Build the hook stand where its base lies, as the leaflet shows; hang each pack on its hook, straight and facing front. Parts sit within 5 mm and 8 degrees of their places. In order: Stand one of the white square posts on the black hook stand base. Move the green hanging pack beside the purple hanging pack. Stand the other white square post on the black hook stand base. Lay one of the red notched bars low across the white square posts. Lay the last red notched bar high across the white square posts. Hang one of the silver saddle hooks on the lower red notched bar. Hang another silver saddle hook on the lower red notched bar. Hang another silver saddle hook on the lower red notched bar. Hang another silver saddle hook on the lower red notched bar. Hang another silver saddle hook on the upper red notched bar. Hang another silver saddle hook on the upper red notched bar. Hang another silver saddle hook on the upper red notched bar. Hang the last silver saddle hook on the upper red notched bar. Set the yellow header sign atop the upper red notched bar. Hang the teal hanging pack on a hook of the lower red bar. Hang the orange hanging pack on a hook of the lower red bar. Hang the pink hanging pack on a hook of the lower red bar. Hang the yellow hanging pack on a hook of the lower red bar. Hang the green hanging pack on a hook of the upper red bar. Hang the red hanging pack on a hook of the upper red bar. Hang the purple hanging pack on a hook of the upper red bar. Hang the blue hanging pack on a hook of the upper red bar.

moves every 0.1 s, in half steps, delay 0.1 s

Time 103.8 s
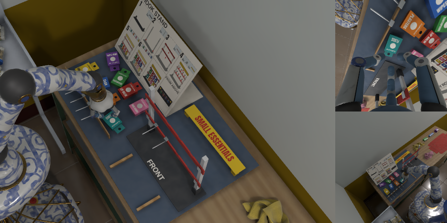C561 R459886461512599508582486555032t500476647i521512647m480512647e410767413

R443548550495502509500
R455542537498502507500
R475526520
hold
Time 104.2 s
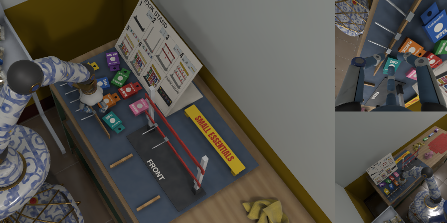C561 R448896470506600504584493554032t500476647i521512647m480512647e413772423

R500500500
hold
hold
R501518502
R502536503
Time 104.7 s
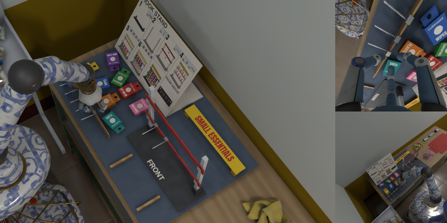C561 R448896471506600504584493554032t500476647i521512647m480512647e414772424

R504540502
R502534499
R499520498
hold
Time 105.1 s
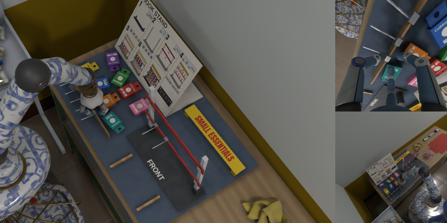C561 R448904471506600504584493554032t500476647i521512647m480512647e417776428

hold
Rt500503500i496498500m503498500
Rt500505500i495497500m505497500
Rt500505500i495497500
Rt500505500i494497500m505497500
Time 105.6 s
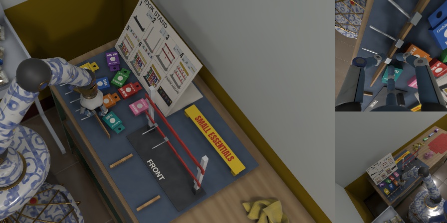C561 R448904471506600504584493554027t500479647i519510647m482511647e418777428

Rt500501500i494497500m505497500
Ri494497500m505497500
Ri494497499m505497499
Ri494497499m506497499
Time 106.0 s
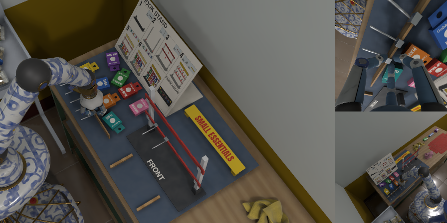C561 R448904471506600504584493554017t500481647i512507647m487507647e418777428

Ri495497499m505497499
Rt500502499i499499499m501499499
Rt500506498i496497497m503497498
Ri496497497
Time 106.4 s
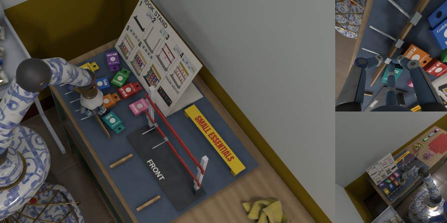C561 R448904471506600504584493554010t500480647i508505647m492505647e418777428

Rt500507498m503497498
Rt500506498i497496498
hold
hold
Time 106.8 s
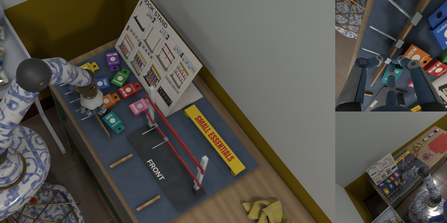C561 R448904471506600504584493554009t500481647i507505646m492505646e418777428

R502480499
R503460498500500497500
R512448486
R523442474502498496500
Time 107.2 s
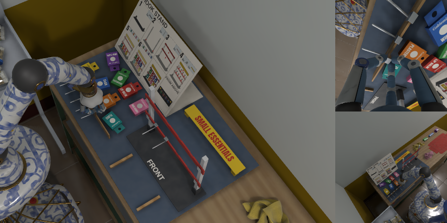C561 R448899470507600504583492554009t500481647i507505646m492505646e416774426

R544440456502496493500
R557440440502496493500i498495498m501496498
R572444429502496493500
R581448422503496490500
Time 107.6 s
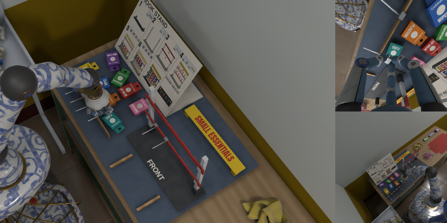C561 R458886460511599506582487556009t500481647i507505646m492505645e411768416

R584454422503496490500e499492447
R585458424504498492500t500506497m501497499
R594460422505498491500
R598464421506498488500
